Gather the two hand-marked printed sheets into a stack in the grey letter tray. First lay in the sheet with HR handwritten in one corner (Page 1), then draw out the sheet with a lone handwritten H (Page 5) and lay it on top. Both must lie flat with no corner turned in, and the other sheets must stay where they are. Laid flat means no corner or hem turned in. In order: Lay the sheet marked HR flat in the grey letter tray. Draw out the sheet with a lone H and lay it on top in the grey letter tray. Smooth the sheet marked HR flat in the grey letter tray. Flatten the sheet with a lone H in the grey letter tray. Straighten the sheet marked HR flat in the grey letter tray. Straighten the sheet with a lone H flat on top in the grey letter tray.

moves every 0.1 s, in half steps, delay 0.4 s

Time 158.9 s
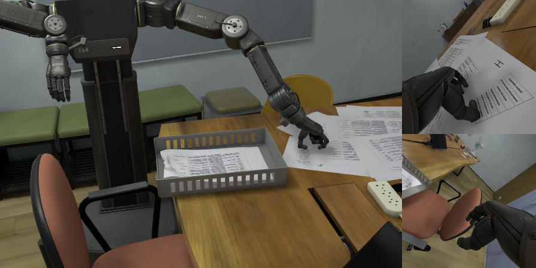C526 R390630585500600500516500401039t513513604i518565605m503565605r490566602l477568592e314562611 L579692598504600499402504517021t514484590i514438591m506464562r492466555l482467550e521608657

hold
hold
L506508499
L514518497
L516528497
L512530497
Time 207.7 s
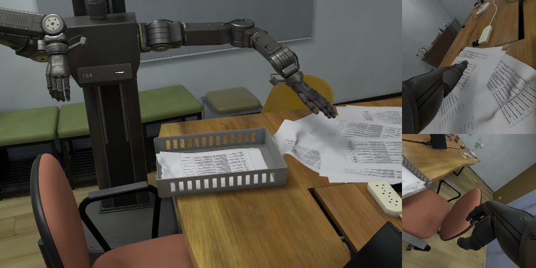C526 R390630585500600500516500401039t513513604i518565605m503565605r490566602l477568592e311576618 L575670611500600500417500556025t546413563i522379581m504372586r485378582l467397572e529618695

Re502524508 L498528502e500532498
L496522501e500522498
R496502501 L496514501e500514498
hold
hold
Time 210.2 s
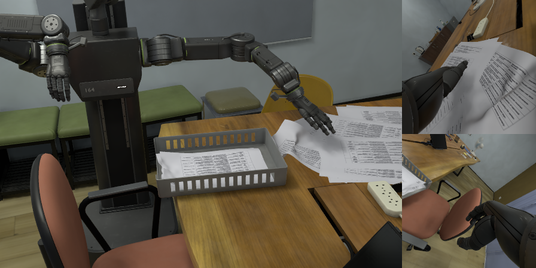C526 R390630585500600500516500401039t513513604i518565605m503565605r490566602l477568592e311586622 L576682610498600501417498556022t546413563i521385588m504372586r486384588l467397572e529631693

L501528496
L500526498500500500500
L498526500
L498518502
hold
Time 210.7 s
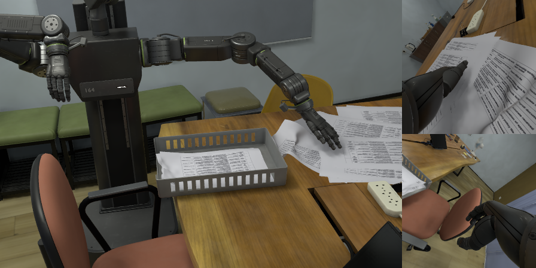C526 R390630585500600500516500401039t513513604i518565605m503565605r490566602l477568592e311586622 L581691605493600503419492558022t546413563i521385588m504372586r486384587l467397572e529629682

hold
Lr500500501
hold
hold
L510502500500496502500
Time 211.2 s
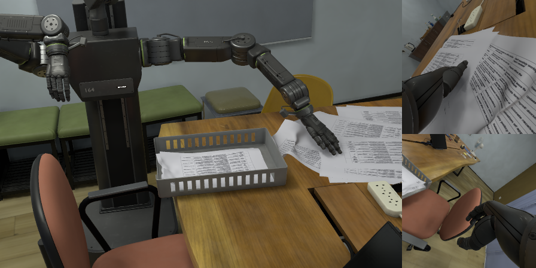C526 R390630585500600500516500401039t513513604i518565605m503565605r490566602l477568592e311586622 L581696604493600503419493558022t546413563i521385588m504371585r486383587l467397572e529630680

L522502497500492502500
L530502496501488504500
L534502495501488504500
L534502495502488502500
L536502494502486502500
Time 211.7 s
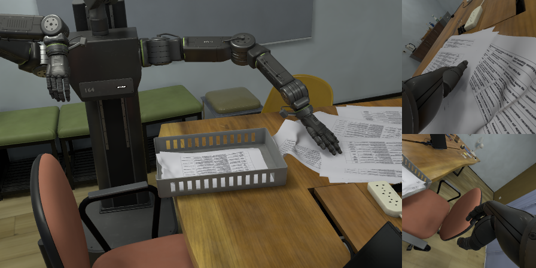C526 R390630585500600500516500401039t513513604i518565605m503565605r490566602l477568592e311586622 L581696604494600502419493558023t546413563i521384587m504371585r486383587l467397572e529630680

L534502495502486502500
L532502495500488502500
L522502497500492502500
hold
hold
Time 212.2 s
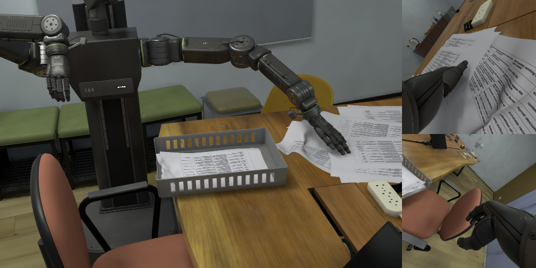C526 R390630585500600500516500401039t513513604i518565605m503565605r490566602l477568592e311586622 L588696603493600502414493551023t546413563i522384587m504371585r486382586l467397572e528630672

hold
hold
L497488503
L496476499500502500500
L489474486494512493500
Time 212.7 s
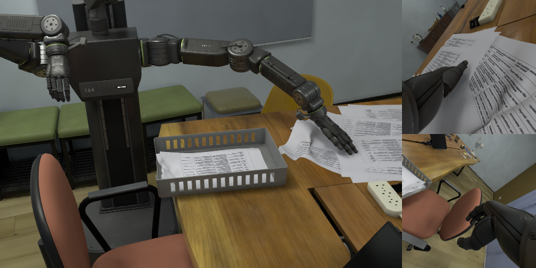C526 R390630585500600500516500401039t513513604i518565605m503565605r490566602l477568592e311586622 L592696602493600501412493547023t546413563i522384587m504371585r486382586l467397572e526631667

L480482476489522486500
L475494469486526483500
L478508472486526483500
L485518479
L492524490494510493500
L495526497
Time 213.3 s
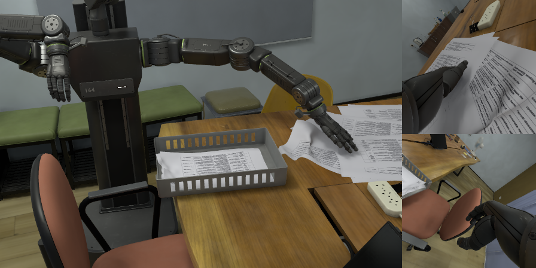C526 R390630585500600500516500401039t513513604i518565605m503565605r490566602l477568592e311586622 L592693600496600500414497551022t546413563i521385588m504371586r486383588l467397572e527630669

L496524501
L497516503
hold
hold
hold
